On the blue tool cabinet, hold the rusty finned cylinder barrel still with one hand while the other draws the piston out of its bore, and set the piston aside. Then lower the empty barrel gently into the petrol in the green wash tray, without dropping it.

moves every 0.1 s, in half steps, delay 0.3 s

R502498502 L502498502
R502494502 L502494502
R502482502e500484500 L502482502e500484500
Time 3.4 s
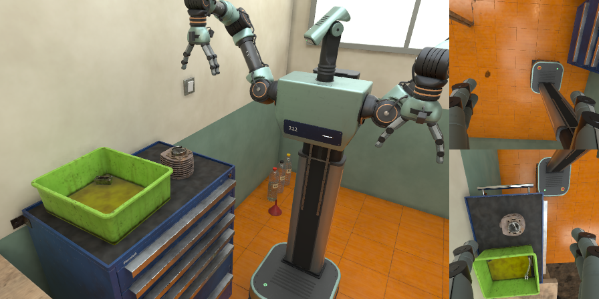C527 R477563546500600500584500445126t500425646i512574647m488574647e514529611 L627595443500600500416500555126t500575645i512426647m488426647e687527494

R502468502e498468502 L502468502e502468498
R502456502e500458500 L502456502e500456500
R502446502e504454496 L500448502e494454506
R502446502e504454494 L500446502e494454506
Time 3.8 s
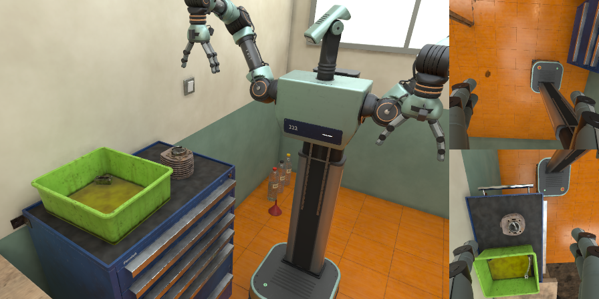C527 R477560545500600500584500445126t500425646i512574647m488574647e514527611 L627592443500600500416500555126t500575645i512426647m488426647e687526495

R502456502e500458498 L502456502e500458502
R502460502e500460500 L502458502e502460498
R502460502e498460502 L502460500e502460498
R502458502e500460500 L502458500e500460498
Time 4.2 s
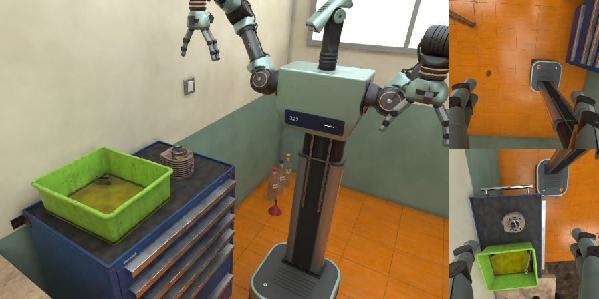C527 R477548546500600500584500445126t500425646i512574647m488574647e515515610 L627580443500600500416500555126t500575645i512426647m488426647e686513495

R502458502e500460500 L502460502e500460500
R502462502e498462500 L502462502e502462498
R500472502e494466506 L502470502e506464492
R500484502e494480506 L500484502e506478492
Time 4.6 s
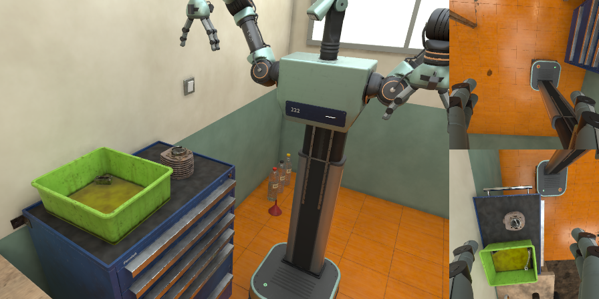C527 R477539546500600500584500445126t500425646i512574647m488574647e515506610 L627571443500600500416500555126t500575645i512426647m488426647e687504495

L500496502
hold
hold
hold
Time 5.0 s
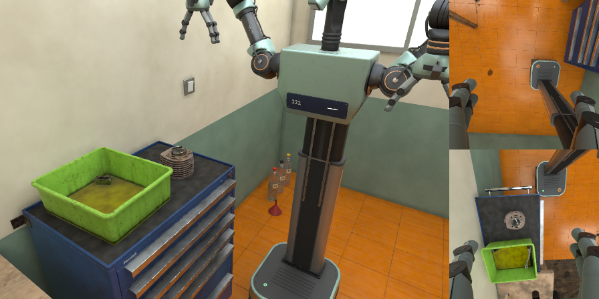C527 R477536546500600500584500445126t500425646i512574647m488574647e514501611 L627567443500600500416500555126t500575645i512426647m488426647e687499494

R498506496496502496500 L500498498500500504500
R492516486492504490500 L496502494502502508500
R480534472484508478500 L488506488502506512500
R470554460478512466500 L480512480504508518500
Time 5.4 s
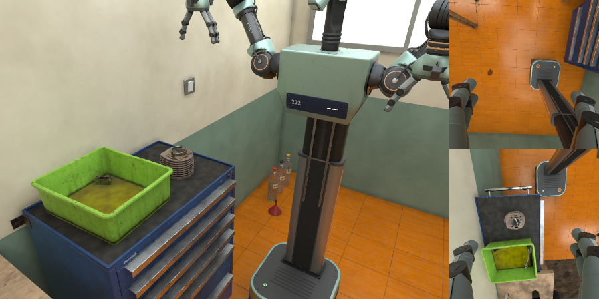C527 R476536545500600500584500445126t500425646i512574647m488574647e514501611 L627568443500600500416500555126t500575645i512426647m488426647e687499494

R462572448472516454500 L470516474506508526500
R463586438468520444500 L464522468508510534500
R469592436469520440500 L458526462508510540500
R477594436469520438500 L456530460510510544500
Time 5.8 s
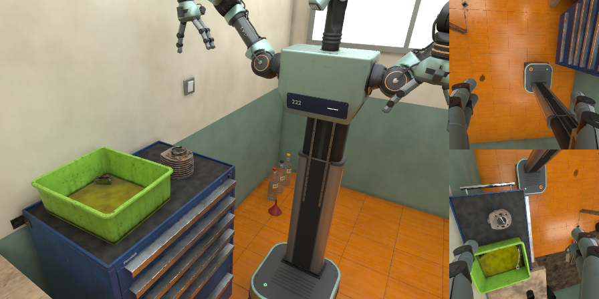C527 R471547536525595483574470441126t500425646i512574647m488574647e496513612 L623570439485599504420486559126t500575645i512426647m488426647e694507485

R483590436469520440500 L458532460508510546500
R485588438470522444500 L458532462508510546500
R490570448476520456500e466652482 L468526472506508536500
R494552456482516468500e484614484 L476520482504504526500
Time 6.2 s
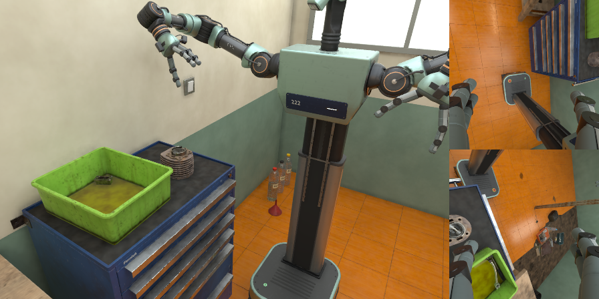C527 R466565523557571459545431443126t500425646i512574647m488574647e479536611 L613576431459590512432461562126t500575645i512426647m488426647e702523472

R496540468486514474500e494538492 L480516486502502522500
R496540472486514474500e502502502 L482516486502502522500e500582476
R494546468486518474500e502546498 L480518484504504526500e498572480
R492552456486524472500 L474522480504504528500e498532492
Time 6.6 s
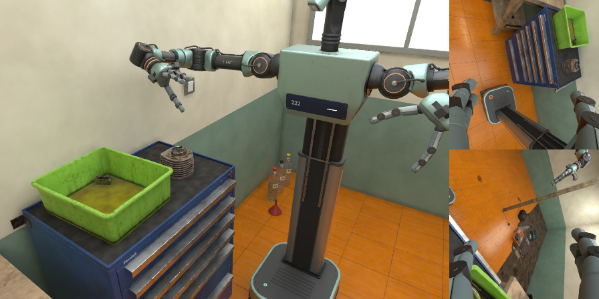C527 R464579510569543441513413452126t500425646i512574647m488574647e471567608 L605581425438577518447443563126t500575645i512426647m488426647e706546461

R488556450488526468500 L472526478504502530500e496526494
R484560446490530464500 L472526478504500534500e492578488
R485566436490538462500 L468530478504500538500e482636490
R485570428494544460500 L466532476504500540500
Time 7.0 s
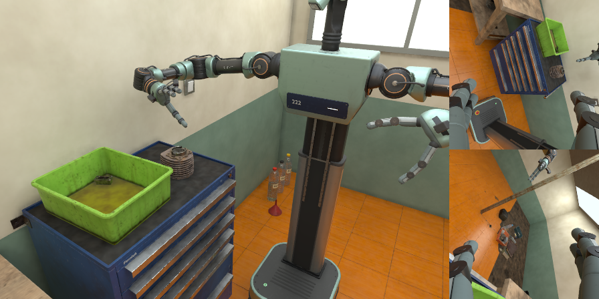C527 R461591500565519426483409462126t500425646i512574647m488574647e472582606 L599586419423560522464431562126t500575645i512426647m488426647e705561457

R483568426496550458500 L462536476504498542500
R481566430498556456500 L456538476506496544500
R478554444498558460500 L452536478506496542500
R480544458498560464500 L446536478504494542500
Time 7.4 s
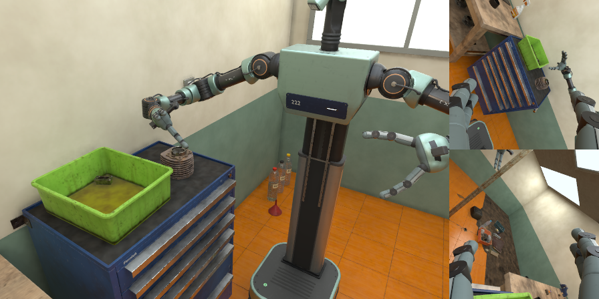C527 R457604486545500411450417475126t500425646i512574647m488574647e477600603 L591592415410537523483422560126t500575645i512426647m488426647e701583455

R484532476498558468500 L440536477506492540500
R488518494496556470500 L436536479506492536500
R490512510496556472500 L432534481508494534500
R492508526498556476500 L430532481508494530500
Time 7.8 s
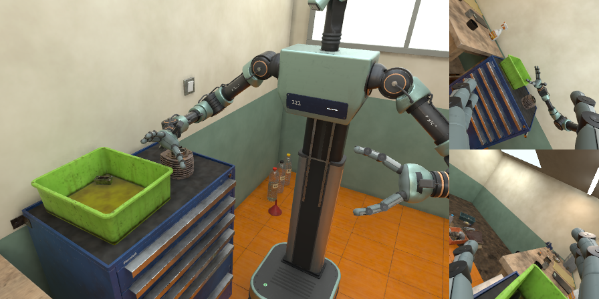C527 R451616473496491401422438509126t500425646i512574647m488574647e491619602 L578601408402501520510418556126t500575645i512426647m488426647e680618459

R494504544498556476500 L426532483508494524500
R496504558498558474500 L426530485508494520500
R495506570500560474500 L424526487508494518500
R497508582500562472500 L424526487510494516500
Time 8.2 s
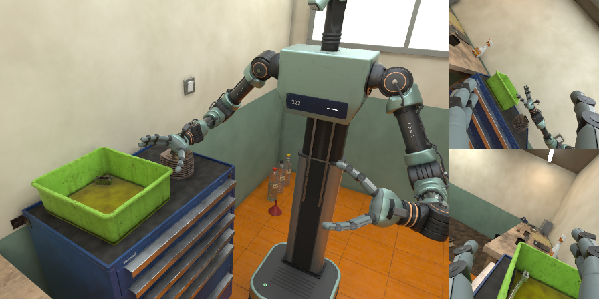C527 R448618477458493409421453540126t500425646i512574647m488574647e500625604 L564607404403480516526419553126t500575645i512426647m488426647e662630463

R499512592500562470500 L424524489510494516500
R501516598500562468500 L424522489510494514500
R503520600498564466500 L424520491510494512500
R507524600494566464500 L420520491512494510500
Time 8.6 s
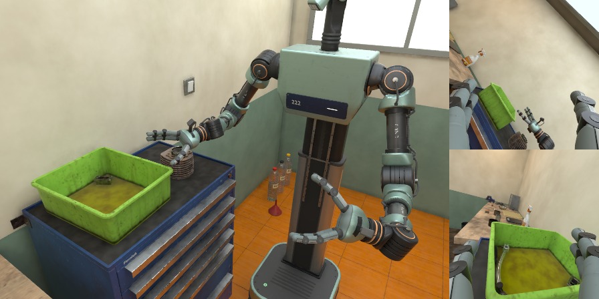C527 R447620493423505437439469573126t500425646i512574647m488574647e512631606 L547614400407465510535420548126t500575645i512426647m488426647e641634465

R513528592490566466500 L422520493512492508500
R519530582486566468500 L426518495512490508500
R529530570484564468500 L434514499512492506500
R536528558484560470500 L442510502510494504500
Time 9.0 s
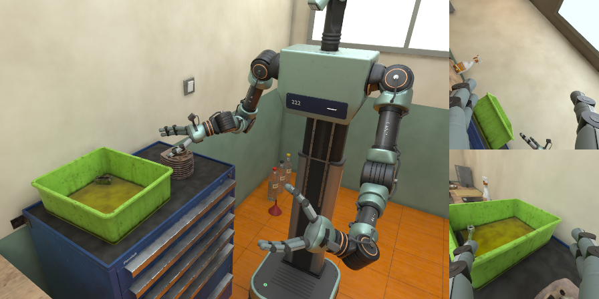C527 R448627518406530484478485597126t500425646i512574647m488574647e527639597 L527619398411455502541420543126t500575645i512426647m488426647e620630464

R540526542484554476500 L454508504508494502500
R538520528486544480500 L466506506506494500500
R528512516490530486500 L480504504
R516506508496516492500 L490500504
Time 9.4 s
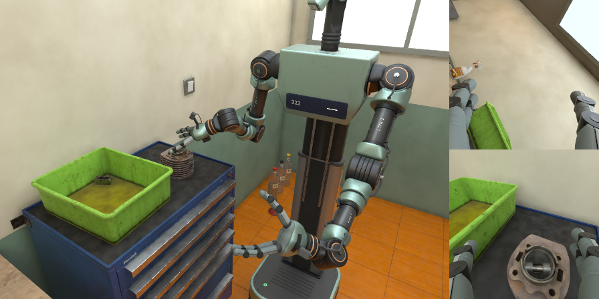C527 R455634532416550519520498598126t500425646i512574647m488574647e536644583 L514622397413452494542418539126t500575645i512426647m488426647e609624462

R508502504
R504500502500502500500
hold
hold
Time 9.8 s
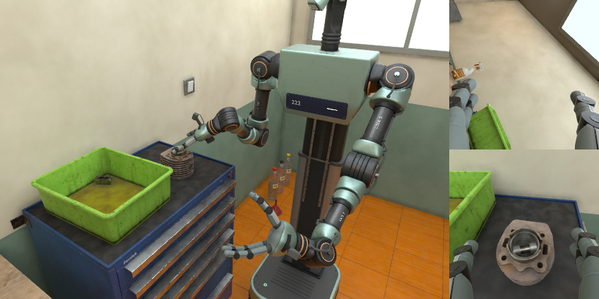C527 R459636534423557528534500594126t500425646i512574647m488574647e537645577 L510623398413452492542418539126t500575645i512426647m488426647e606622462

L502498502
hold
R500496502
hold
hold
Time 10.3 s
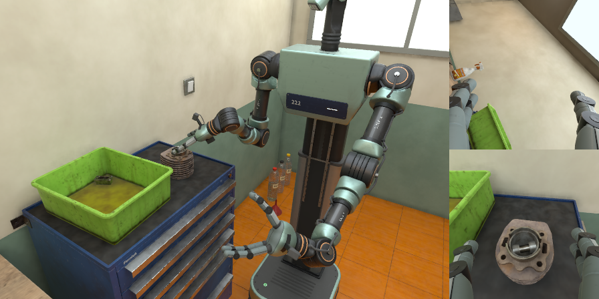C527 R459636534423557529535500594126t500425646i512574647m488574647e538645576 L510623398413452492541418539126t500575645i512426647m488426647e606622462

R498510504500504500500
R492526504500510500500
R484544506500514500500
R480554506500516502500
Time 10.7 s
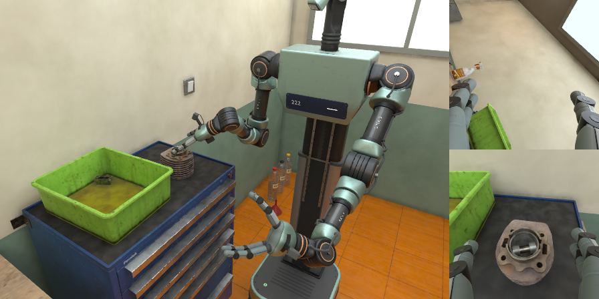C527 R459637535423557530536500593126t500425646i512574647m488574647e537645577 L510623398413452492542418539126t500575645i512426647m488426647e606622462

R484554508500512500500
R490546506498506500500
R494534506
R498520506
